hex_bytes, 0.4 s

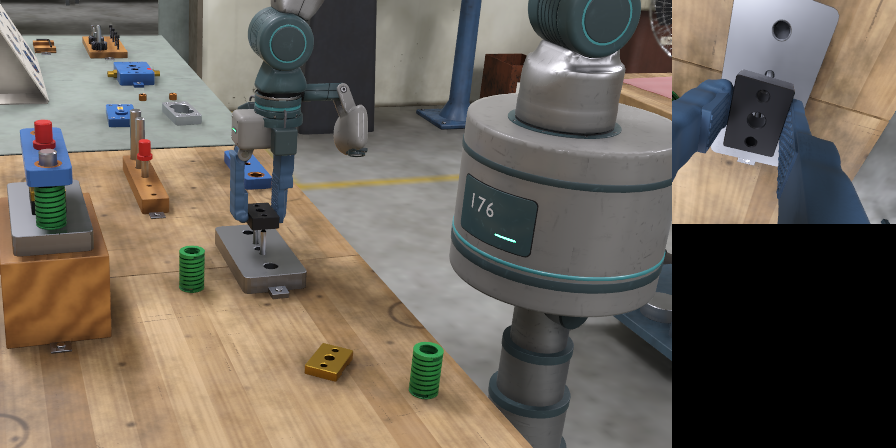R -56 481 1199, 1 100 0, 94 -1 35, 40. Base. Camera 561, 3 38 92, 100 -7 0

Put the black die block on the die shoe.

7EB80980D800800800B32800800800
